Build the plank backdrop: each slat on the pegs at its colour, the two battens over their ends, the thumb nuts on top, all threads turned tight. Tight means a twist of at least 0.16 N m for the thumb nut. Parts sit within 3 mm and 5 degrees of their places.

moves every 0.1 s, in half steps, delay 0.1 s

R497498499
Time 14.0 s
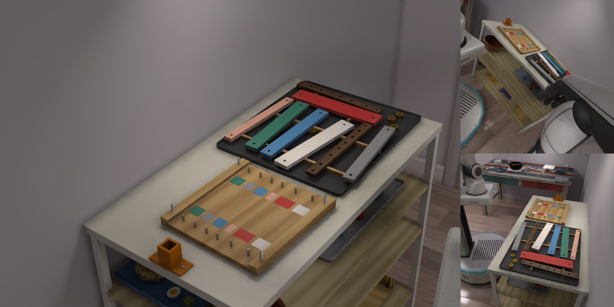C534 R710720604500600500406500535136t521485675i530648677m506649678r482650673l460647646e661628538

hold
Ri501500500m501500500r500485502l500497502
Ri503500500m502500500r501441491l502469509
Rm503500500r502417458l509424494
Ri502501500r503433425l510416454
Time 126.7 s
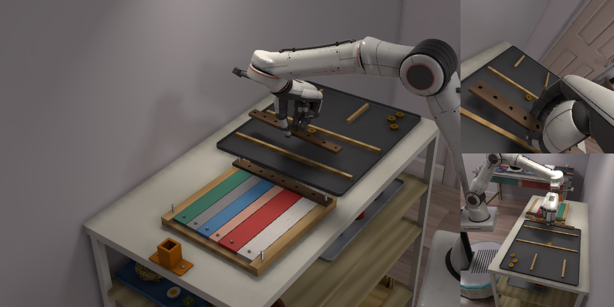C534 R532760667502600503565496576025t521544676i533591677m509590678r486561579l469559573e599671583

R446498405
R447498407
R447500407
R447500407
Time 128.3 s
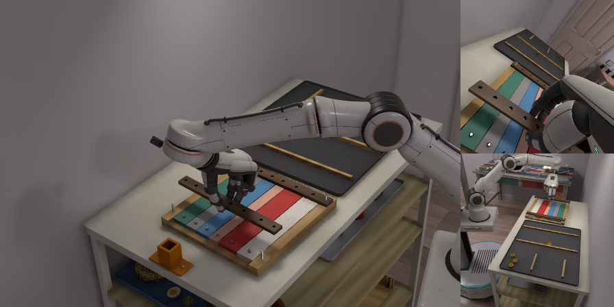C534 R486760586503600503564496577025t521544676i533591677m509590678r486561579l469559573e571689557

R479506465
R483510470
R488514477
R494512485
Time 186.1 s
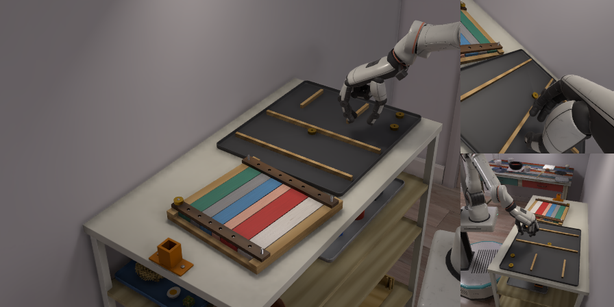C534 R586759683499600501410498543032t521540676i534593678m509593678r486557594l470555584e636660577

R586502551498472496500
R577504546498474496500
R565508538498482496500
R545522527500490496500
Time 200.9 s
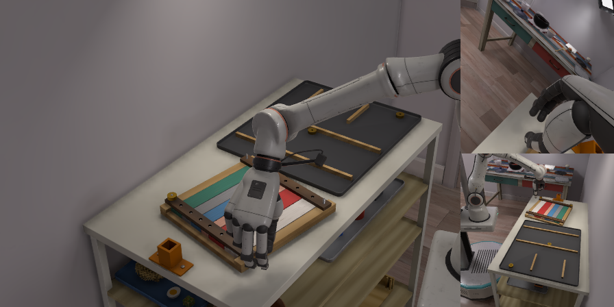C534 R507767547500600500460500408032t521540677i534593678m509593678r486557594l470555584e610662563

R483498496
R483500500
R490498502
R498498501
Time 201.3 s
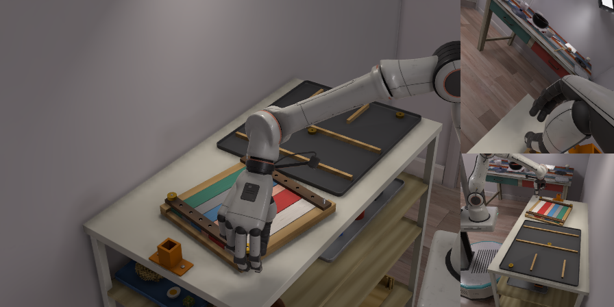C534 R504767545500600500460500408032t521540677i534593678m509593678r486557594l470555584e607664563

hold
hold
R501486502
R500476506
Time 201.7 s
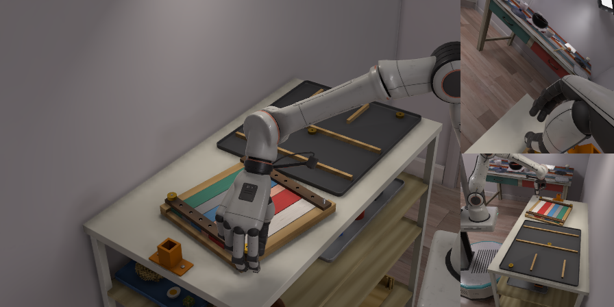C534 R503767545500600500460500408032t521540677i534593678m509593678r486557594l470555584e607664563

R497480519
R493494531
R489500537
R489500537
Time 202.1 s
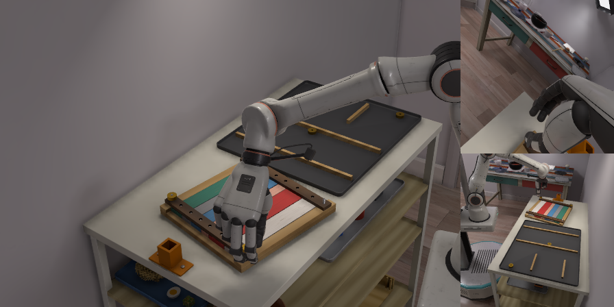C534 R501764550500600500460500408032t521540677i534593678m509593678r486557594l470555584e607664564

R491500532
R493500526
R497500514
R500498506
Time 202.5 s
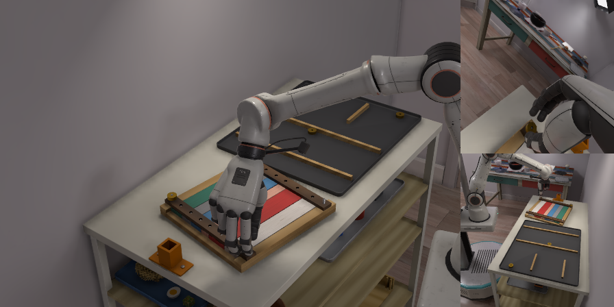C534 R499765556500600499460499408032t521540677i534593678m509593678r486557594l470555584e603665567

hold
hold
hold
R499498492
R496500484
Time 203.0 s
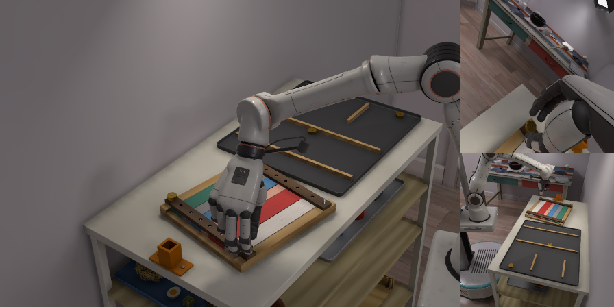C534 R499765556500600500460500408032t521540677i534593678m509593678r486557594l470555584e603666567

R498504486
R503506490500498500500
R506506493
R508506493500500500500
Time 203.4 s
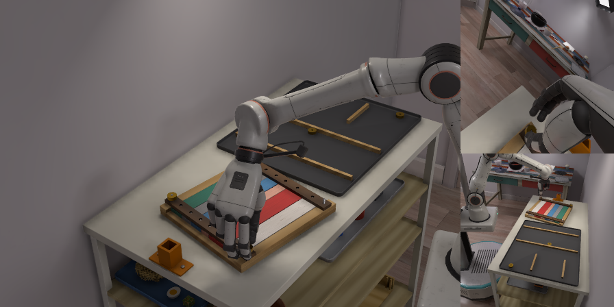C534 R498766553500600500461500408033t521539677i534593678m509593678r486557594l470555584e602666566

R510504487
R512504482
R508504477t502502500
R499504477t502503499
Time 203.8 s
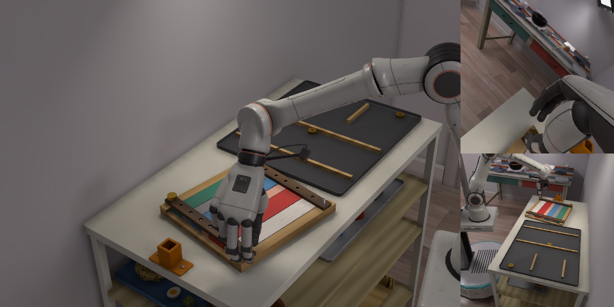C534 R500766551500600500460500408034t520537677i534593678m509593678r486557594l470555584e604665565

R492504480t501504499
R486504486t499505499
R480502493t497505499
R476500499t494505499
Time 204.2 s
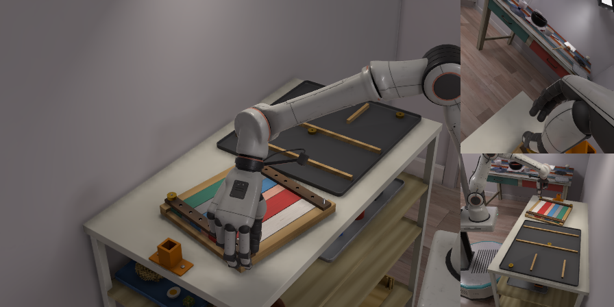C534 R498767547501600500460501408033t525539677i534593678m509593678r486557594l470555584e603666564

R479500506
R484500513t495502500
R490498519t496500500
R497498525t496497501
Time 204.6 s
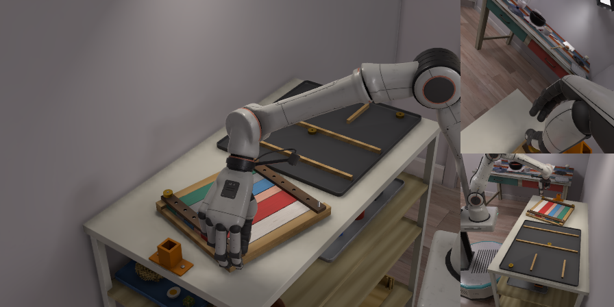C534 R493767548501600500460500408026t523546676i534593678m509593678r486557594l470555584e598668565

R504498526t496494501
R508500525t495492501
R515500520t494491501
R522500512t495493501
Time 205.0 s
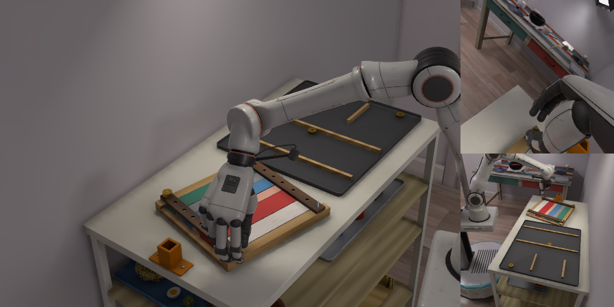C534 R494767553500600500460500408030t521542676i534593678m509593678r486557594l470555584e598668566

R525500503t500498501
R522498495t503501500
R520498490
R515498485t502502500
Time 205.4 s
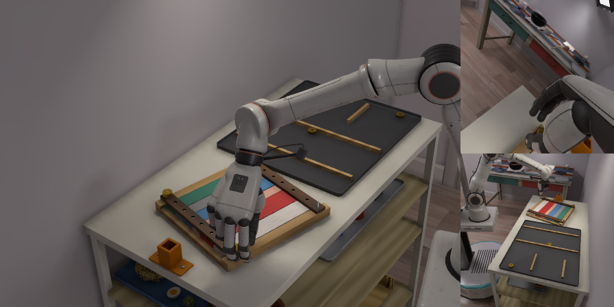C534 R498767553500600500460500408034t520538677i534593678m509593678r486557594l470555584e602666566

R510498481t501501500
R502496478
R494498481
R489500485
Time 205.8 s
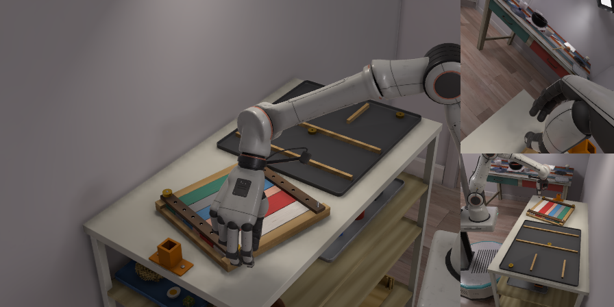C534 R500767548500600500460500408032t521540677i534593678m509593678r486557594l470555584e604665565

R485498491
R483498496
R489498500
hold
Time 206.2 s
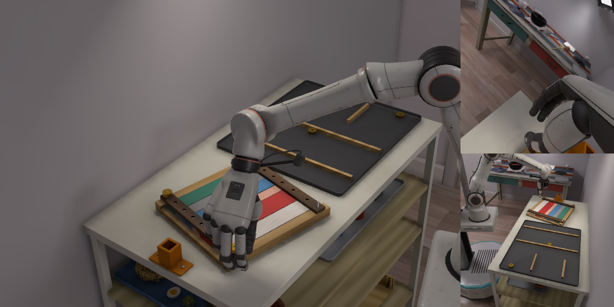C534 R496767547500600500460500408032t521540677i534593678m509593678r486557594l470555584e601666564

hold
R502498499
hold
hold
R503486503
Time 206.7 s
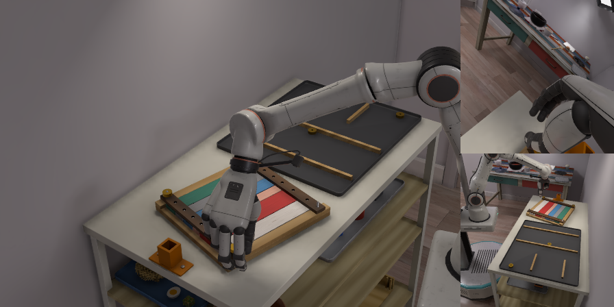C534 R495767546500600500460500408032t521540677i534593678m509593678r486557594l470555584e600667564

R502476506
R498480516
R492494529
R489500537
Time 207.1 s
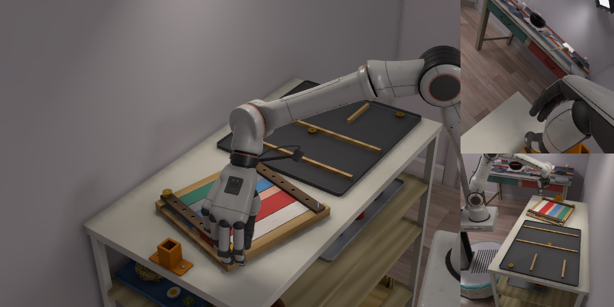C534 R495764548500600500460500408032t521540677i534593678m509593678r486557594l470555584e601666565

R491500536
R493498531
R495500524
R497498514
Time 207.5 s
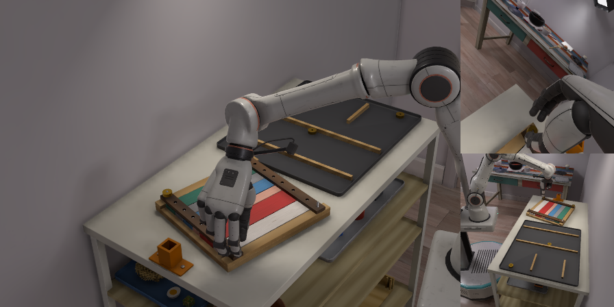C534 R493764555500600500460500408032t521540677i534593678m509593678r486557594l470555584e598668567

hold
R503498501
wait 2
R501498502498500501500t500506500i500495500m500494500
R501498502496500502500t500512500i500489500m500488500
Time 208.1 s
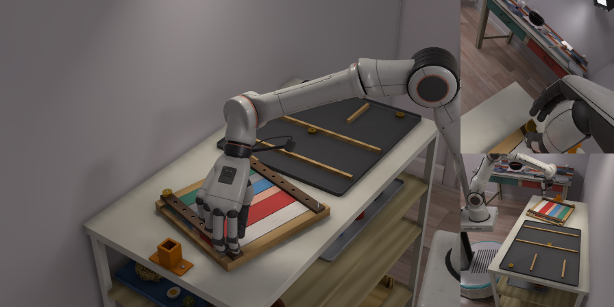C534 R492764557500600500460500408032t521540677i534593678m509593678r486557594l470555584e597669568

R503498503497500503500t500505500i500495500m500497500
R503498503497498503500t500505499i499497500m500497499r500500499l500500499
R503498501498490501500t500501500i500498500m500497500r500499500l500500501
R501500502500478500500t500502499i500498499m500498499l501500500
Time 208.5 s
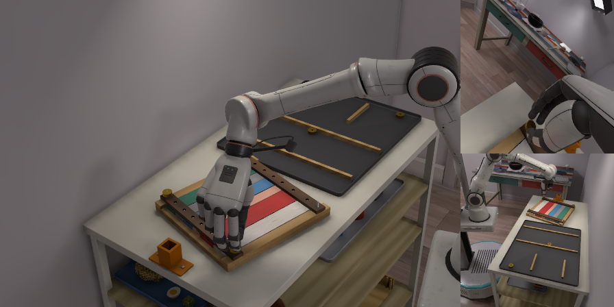C534 R492764557498600497461497408016t521548677i534586678m509586678r486557593l470555584e597669569

R501498502500462500500t501508498i499496499m500496499r500500497l501501498
R501496502500452500500t500501500i500498500m500498500r500501500l501500500
R500498500499448498500t499500500i500501500m500499500
R500500500499446498500t500505499i500498499m500497499r500501498l500500498
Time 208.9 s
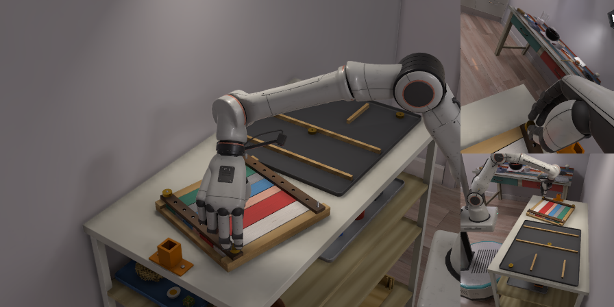C534 R492764558498600497486497401006t522554675i533582677m509581677r486557592l470556583e590673570

R500500500501448497500t500499500i500501500m500500501r500500501l500500501
R502498499501448497500t501503499i500498500m500498499r500500499l500500499
R502498499501458497500t501507498i499496499m500496498r500500496l500501497
R500500500501470497500t501511496i499494498m499494497r500500496l501501496
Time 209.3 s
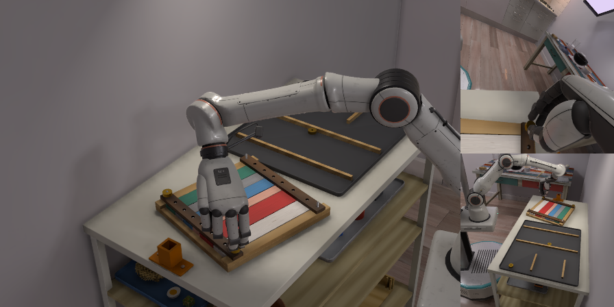C534 R491764557500600497527497404006t522554675i533582677m509580677r486557593l470555584e578682570

R502506499501484497500t500508498r500500496l501501496
R502512499t499491503i501505502m500504502r500500505l500499504
R503514501499504498500t499492503i501504502m501504502r499500503l500499503
R503516501500510500500t499490503i501503502m501505502r499500503
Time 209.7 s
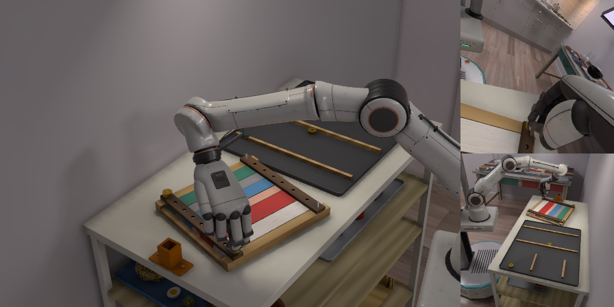C534 R491766557501600497540497408000t522561673i533578676m508576676r486557589l470556580e574687570

R503518503500518500500t499490503r500500502l500500502
R503518503500526500500t499488504m500503502
R503518503500540500500t499487504m500503502
R505518502500552500500t499486504
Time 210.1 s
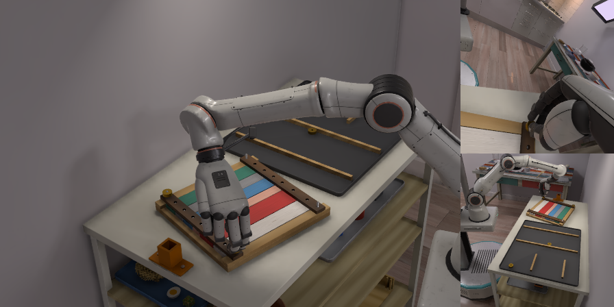C534 R491765557501600497528497404000t522559674i534581678m509580677r486557593l469555584e577684570

R506518504498556501500t499485504m500504502
R504520505498558501500t500484504
R504516505500558500500t500496501
R506514504500558500500t501505499m500506505
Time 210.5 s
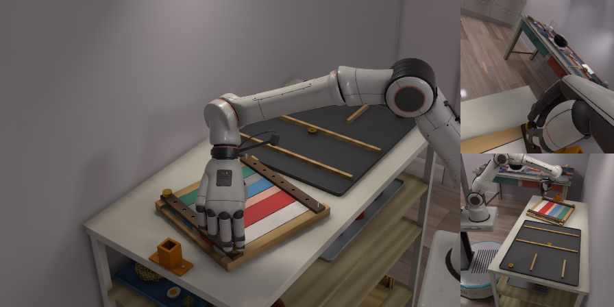C534 R491766557499600496487496401014t520544678i534581678m509578675r486557594l469555585e588674570

R506514504500558500500t501508498m500507505
R506514504500558500500m501508506
R505516502502556499500t500505499
R506516500502558499500t500504499m501508506
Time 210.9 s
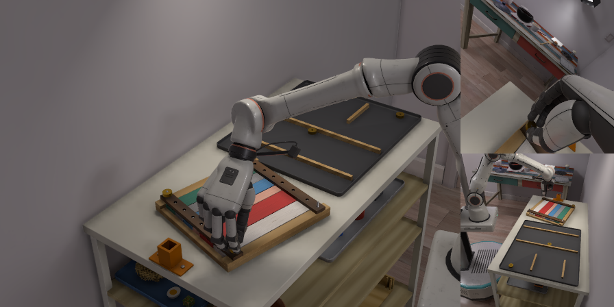C534 R492766557498600496446496416010t521549677i534581678m509579676r486557594l469555585e601667568

R506518500502558499500t500504499m500509506
R506518500500558500500
R504518500500554500500m500510506
R504520500501550497500m501511506
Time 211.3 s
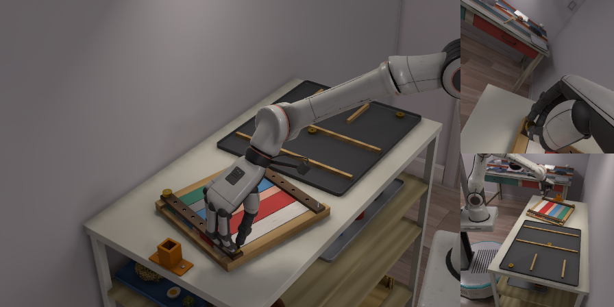C534 R492765557496600498416495447006t521552676i534581678m509579676r486557594l469555585e613662563

R505520502501544497500
R505520502501538497500m501512506
R504520500501534497500m501512507
R504520500501532497500m501512507
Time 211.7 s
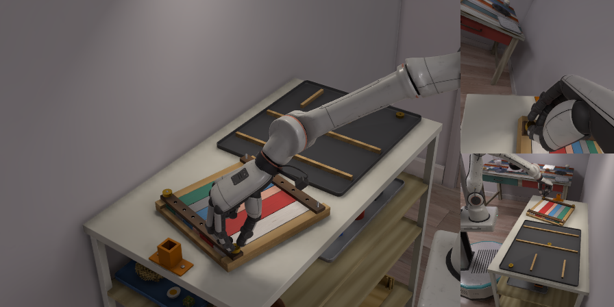C534 R492765557496600499403495478005t521553676i534581678m509579677r486557594l469555585e620660561

R504520500501530497500t500500501
R505522502499530498500t500499501m500513507
R505522502499530498500
R505522502500530496500t500498500m500514507
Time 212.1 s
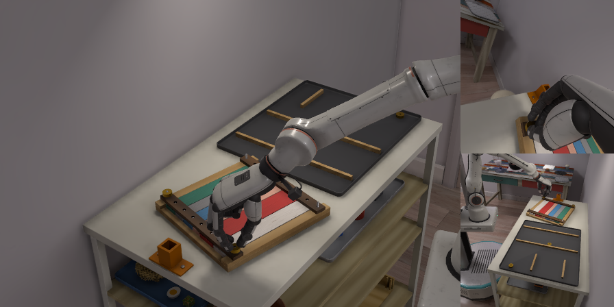C534 R492765557495600500400495501005t521553677i534581678m509579677r486557594l469555585e623659559

R503522503500532496500m500515507
R503522503499534498500
R503522503499536498500
R503522503498544496500m501516507
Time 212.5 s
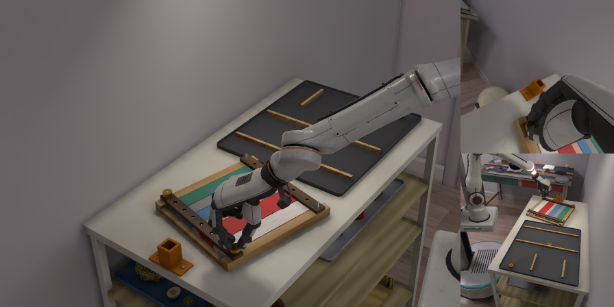C534 R492765556495600501403495524007t521552677i534581678m509579677r486557594l469555585e623659558

R502520504498552496500
R502520504499556498500m501516507
R503520503499558498500m501516507
R503520503499558498500m501517507
